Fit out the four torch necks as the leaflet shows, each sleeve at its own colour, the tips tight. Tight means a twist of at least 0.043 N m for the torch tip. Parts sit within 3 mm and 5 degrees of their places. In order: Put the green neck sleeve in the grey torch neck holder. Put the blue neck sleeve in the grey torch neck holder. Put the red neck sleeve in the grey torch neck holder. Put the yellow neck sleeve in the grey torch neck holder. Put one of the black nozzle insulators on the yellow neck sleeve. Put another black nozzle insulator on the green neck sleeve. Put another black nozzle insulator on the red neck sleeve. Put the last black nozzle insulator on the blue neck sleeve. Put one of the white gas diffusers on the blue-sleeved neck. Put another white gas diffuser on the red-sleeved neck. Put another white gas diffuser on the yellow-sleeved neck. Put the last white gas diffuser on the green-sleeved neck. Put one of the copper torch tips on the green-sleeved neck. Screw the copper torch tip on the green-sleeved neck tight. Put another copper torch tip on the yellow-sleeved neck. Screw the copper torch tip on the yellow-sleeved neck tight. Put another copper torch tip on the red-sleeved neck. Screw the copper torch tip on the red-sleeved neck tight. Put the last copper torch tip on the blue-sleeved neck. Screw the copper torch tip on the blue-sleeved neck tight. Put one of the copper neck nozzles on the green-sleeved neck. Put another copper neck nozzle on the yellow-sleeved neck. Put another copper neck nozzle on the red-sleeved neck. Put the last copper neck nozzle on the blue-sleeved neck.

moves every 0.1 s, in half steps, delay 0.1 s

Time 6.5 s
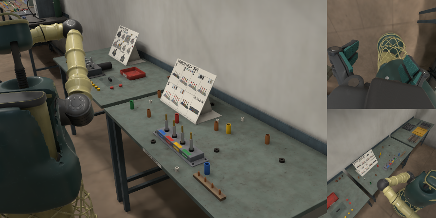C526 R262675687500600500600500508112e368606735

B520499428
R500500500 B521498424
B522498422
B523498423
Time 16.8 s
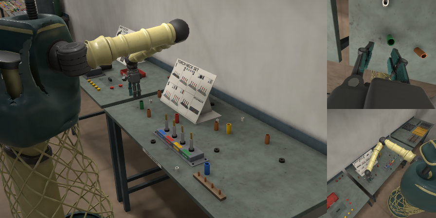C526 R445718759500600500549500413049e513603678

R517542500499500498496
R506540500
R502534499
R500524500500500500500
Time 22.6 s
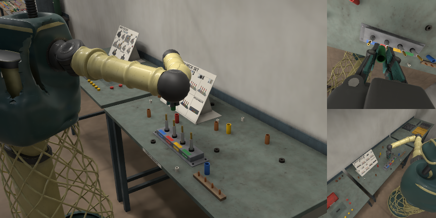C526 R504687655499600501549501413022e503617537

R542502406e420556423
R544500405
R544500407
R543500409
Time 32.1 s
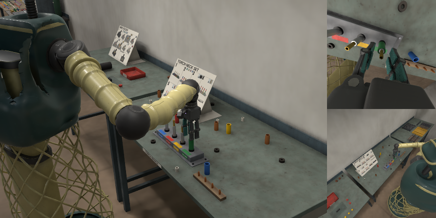C526 R522708614500600500549500413042e468637508

R513436465
R526460437e458516479
R532482420
R536498414498502501505
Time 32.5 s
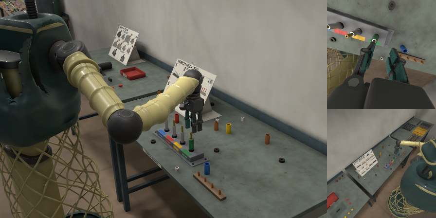C526 R526696604500600501549500413042e461639504

R534508415
R531518418
R528538426499500498497
R524556438e471512491
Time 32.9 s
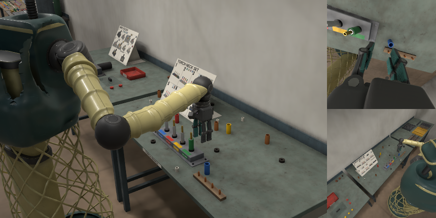C526 R534699586499600500549500413047e452640499

R517564460
R509566478
R502558489
R499546496
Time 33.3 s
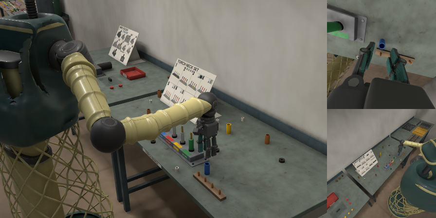C526 R537713577500600500549500413044e448642498

R498534501
R498524501500500500505e501510502
R497510503
R497502503499500498497
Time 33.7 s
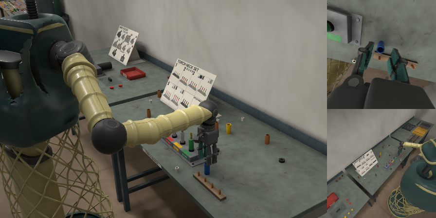C526 R538720577499600500549500413050e448643499

hold
R496498501
hold
hold
R497508503
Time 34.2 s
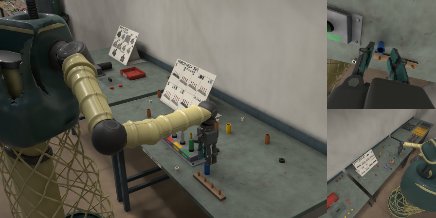C526 R537720577500600500549500413046e448644498

R497518503500500500496
R499526503
R499532503500500500491
R499532503
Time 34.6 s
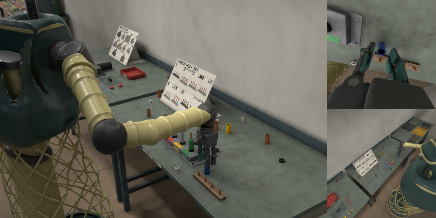C526 R537724577500600500549500413042e448644499

R501526502
R500518500
R500512500
R498506501e496508501
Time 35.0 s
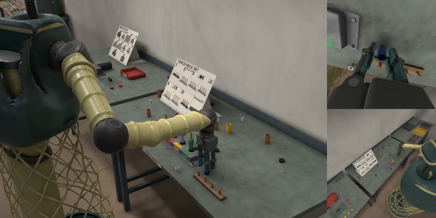C526 R537730578500600500549500413037e450644500

R498500501500500500503
hold
hold
R497498503500500500495
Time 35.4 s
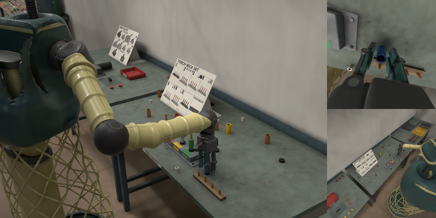C526 R537731577500600500549500413040e449645500

hold
hold
hold
R498498501
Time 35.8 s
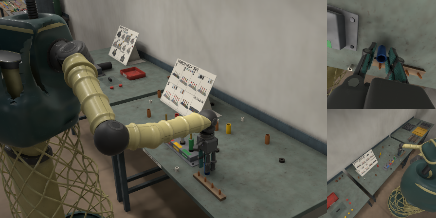C526 R537731578500600500549500413035e449645500

R498498501500500500478
hold
hold
hold
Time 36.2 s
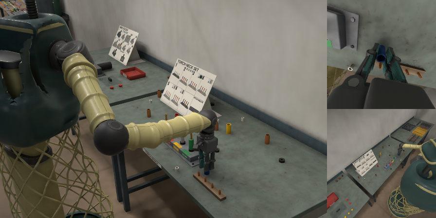C526 R537731578500600500549500413022e449645500

hold
hold
R500484500
R500468500
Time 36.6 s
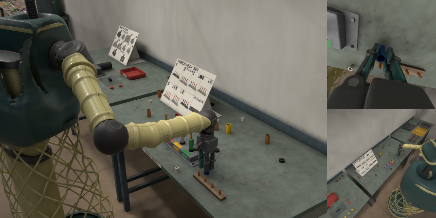C526 R537730578500600500549500413022e449645500

R498450501
R498434501
R500418500e492492495
R499406503
